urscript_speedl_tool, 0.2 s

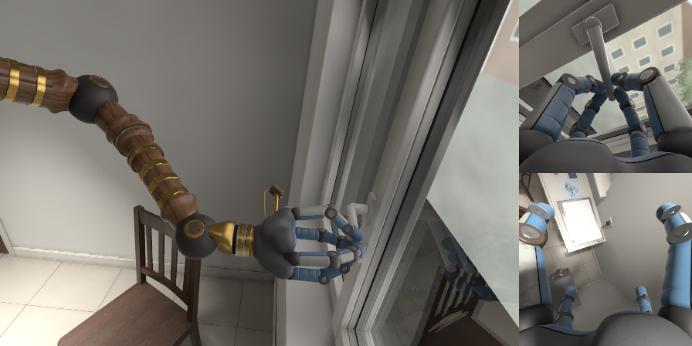R -279 174 -364, 49 80 34, 50 6 -87, 195, tips 0 -110 179, 109 0 179, 0 109 179, -109 0 179. L 197 382 405, 100 -3 -7, 0 -94 33, 16, tips 0 25 178, 11 -3 172, -2 -10 171, -21 13 176. Camera 1823, 4 50 86, 100 -7 0

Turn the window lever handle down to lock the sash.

speedl(in_tool([0.002, -0.001, 0.001, 0.00, 0.00, 0.00]), a=5) # right
rq_move(0) # right
set_thumb([0.000, 0.000, 0.000]) # right
set_index([0.000, 0.000, 0.000]) # right
set_middle([0.000, 0.000, 0.000]) # right
set_ring([0.000, 0.000, 0.000]) # right
speedl(in_tool([0.061, -0.033, -0.001, -0.01, 0.00, 0.65]), a=5) # left
rq_move(253) # left
set_thumb([0.000, 0.000, 0.000]) # left
set_index([0.006, 0.004, 0.009]) # left
set_middle([0.001, -0.005, 0.005]) # left
set_ring([0.000, 0.000, 0.000]) # left
